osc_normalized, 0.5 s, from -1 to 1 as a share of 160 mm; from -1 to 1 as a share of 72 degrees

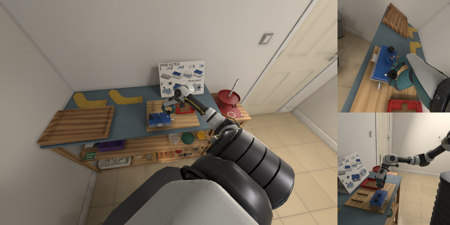R 447 -397 921, 0 0 -100, 75 67 0, 23, tips 15 28 124, 23 66 125, 5 66 125, -10 43 56, -22 42 51. Base. Head -41 50. Camera 50 -56 1539, 49 -42 -77, -65 -76 0

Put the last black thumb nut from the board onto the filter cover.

[0.014, 0.047, -0.085, -0.001, -0.003, 0.052, 0.82, 0.000, 0.000, 0.000, 0.000, 0.000, 0.000, 0.000, 0.000, 0.000, 0.000, 0.000, 0.000, 0.000, 0.000, 0.000, 0.000, 0.000, 0.000, 0.000, 0.000]
